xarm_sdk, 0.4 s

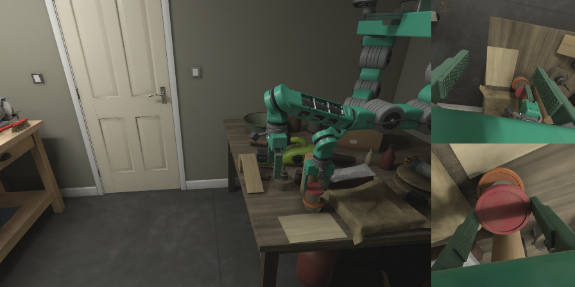R 366 165 106, 0 -7 -100, 100 0 0, 81. L 593 325 317, 0 0 -100, 0 -100 0, 104. Base. Camera 770 1096 771, 3 -91 -42, -100 -2 -3
right.set_servo_cartesian([366.1, 164.7, 105.8, 179.9, 4.0, 90.1])
right.set_gripper_position(660)
left.set_servo_cartesian([593.3, 325.4, 316.8, 180.0, 0.0, 0.0])
left.set_gripper_position(850)
base.move(0.0, 0.0, 0.0)

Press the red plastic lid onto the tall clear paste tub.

right.set_servo_cartesian([366.9, 164.3, 101.7, 180.0, 0.0, 90.1])
right.set_gripper_position(550)
left.set_servo_cartesian([593.3, 325.2, 316.7, 180.0, 0.0, 0.0])
base.move(0.1, 0.0, 0.0)
